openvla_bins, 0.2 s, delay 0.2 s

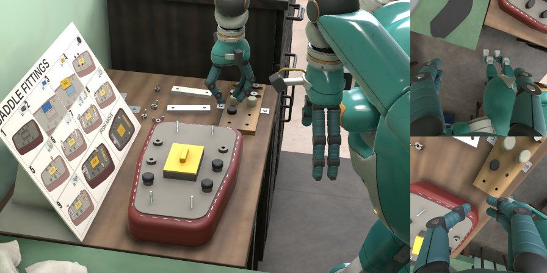R 56 -95 1579, 0 83 56, 91 -22 34, 27, tips 0 -23 146, 12 22 147, -12 22 146. L 178 11 1102, -1 83 56, -6 -56 83, 126, tips 0 75 145, 12 -74 147, -12 -74 147. Base. Camera 912, 1 -83 -56

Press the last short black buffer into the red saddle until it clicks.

131 128 152 129 127 127 56 128 128 128 128 128 128 128 128 128 128 128 128 128 128 128 255 128 128 128 128 128 128 128 128 128 128 128 128
